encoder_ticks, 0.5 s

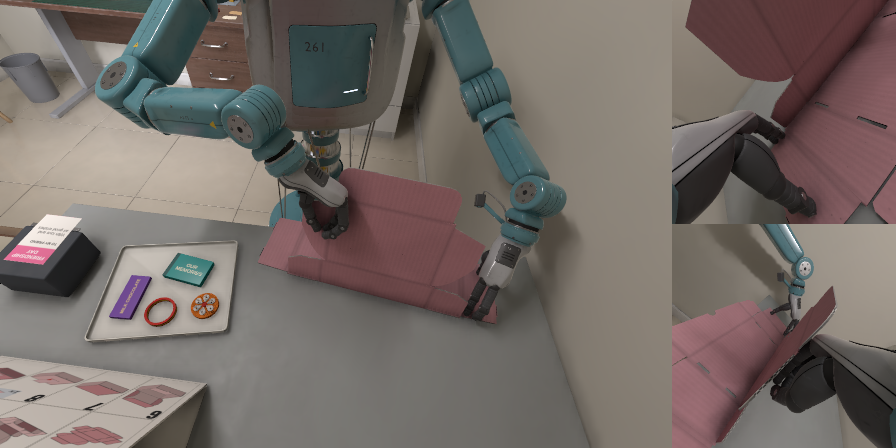R joints 65 34 -59 98 64 -65 -13, 543 -96 894, 13 -6 -99, 44 90 0, 2, tips 16 38 122, 21 53 123, 4 56 124. L joints 56 18 -32 46 58 -53 -39, 655 215 756, 3 -1 -100, -77 63 -2, 95, tips 15 8 124, 21 -101 126, 4 -102 125. Torso joints 273. Base. Camera 886 -166 1333, -61 17 -77, 21 98 5
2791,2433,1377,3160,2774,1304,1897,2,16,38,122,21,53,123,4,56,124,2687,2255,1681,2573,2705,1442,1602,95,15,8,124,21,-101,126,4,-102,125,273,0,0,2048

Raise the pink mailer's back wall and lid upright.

2780,2358,1344,3084,2775,1333,1912,5,15,34,124,22,59,126,4,59,126,2690,2243,1679,2532,2709,1451,1581,80,14,0,125,21,-101,126,3,-100,126,273,0,0,2048
